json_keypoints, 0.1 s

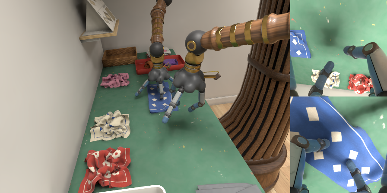R 604 24 19, 0 0 -100, -2 100 0, 65, tips 0 -43 179, 146 0 158, 0 42 179, -146 0 158. L 539 371 158, 13 -12 -98, -70 69 -17, 40, tips 0 30 179, 146 0 158, 0 -30 179, -146 0 158. Base. Camera 706 1048 644, -1 -85 -52, -99 7 -10
{"right": {"points": [604.0, 23.4, 138.7, 604.2, -18.8, 18.6, 602.8, 66.1, 18.8], "thumb": [0.0, -42.6, 178.9], "index": [145.8, -0.2, 157.8], "middle": [-0.1, 41.9, 178.8], "ring": [-146.0, -0.2, 157.6]}, "left": {"points": [523.9, 385.5, 276.4, 517.7, 391.7, 153.0, 560.2, 350.0, 163.6], "thumb": [0.0, 30.2, 178.8], "index": [145.5, 0.0, 158.1], "middle": [-0.1, -29.9, 179.1], "ring": [-145.7, -0.1, 157.6]}, "base": [0.0, 0.0, 0.000]}

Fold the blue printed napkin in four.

{"right": {"points": [603.6, 23.4, 137.0, 603.6, -14.9, 17.0, 602.4, 61.4, 17.0], "thumb": [0.0, -34.5, 180.9], "index": [146.1, -0.2, 157.5], "middle": [-0.1, 36.8, 179.8], "ring": [-146.0, -0.3, 157.8]}, "left": {"points": [523.9, 385.6, 276.5, 517.7, 391.9, 153.1, 560.2, 350.1, 163.6], "thumb": [0.0, 30.6, 178.8], "index": [145.8, 0.0, 157.8], "middle": [-0.1, -29.7, 179.1], "ring": [-145.8, -0.1, 157.5]}, "base": [0.2, -0.2, 0.000]}
